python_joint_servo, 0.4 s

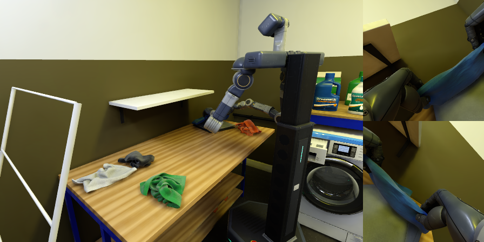R joints 31 13 -35 88 -142 32 148, 604 -138 926, 52 19 -83, 78 29 55, 2, tips 21 36 124, 21 55 127, 3 50 126, -12 47 122, -28 49 109. L joints 51 30 -97 87 126 34 -91, 595 76 927, 69 -11 -71, -71 11 -70, 2, tips 16 -31 124, 21 -48 125, 7 -48 126, -12 -47 122, -27 -49 109. Torso joints 650. Base. Camera -717 1016 1354, 85 -44 -28, -47 -88 -3
right.servo_j([0.550, 0.224, -0.611, 1.530, -2.486, 0.557, 2.586])
right.gripper.move(0.002)
right.move_thumb(0.021, 0.036, 0.124)
right.move_index(0.021, 0.055, 0.127)
right.move_middle(0.003, 0.050, 0.126)
right.move_ring(-0.012, 0.047, 0.122)
right.move_little(-0.028, 0.049, 0.109)
left.servo_j([0.884, 0.532, -1.696, 1.513, 2.198, 0.600, -1.582])
left.gripper.move(0.002)
left.move_thumb(0.016, -0.031, 0.124)
left.move_index(0.021, -0.048, 0.125)
left.move_middle(0.007, -0.048, 0.126)
left.move_ring(-0.012, -0.047, 0.122)
left.move_little(-0.027, -0.049, 0.109)
torso.move(0.650)
base.move(0.000, 0.000, 0.000)

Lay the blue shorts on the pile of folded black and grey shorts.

right.servo_j([0.569, 0.156, -0.602, 1.562, -2.520, 0.612, 2.564])
right.gripper.move(0.000)
right.move_thumb(0.019, 0.067, 0.109)
right.move_index(0.019, 0.031, 0.116)
right.move_middle(0.004, 0.040, 0.120)
right.move_ring(-0.012, 0.046, 0.122)
left.servo_j([0.976, 0.508, -1.799, 1.544, 2.249, 0.616, -1.630])
left.gripper.move(0.000)
left.move_thumb(0.019, -0.065, 0.109)
left.move_index(0.019, -0.028, 0.115)
left.move_middle(0.005, -0.037, 0.119)
left.move_ring(-0.012, -0.048, 0.122)
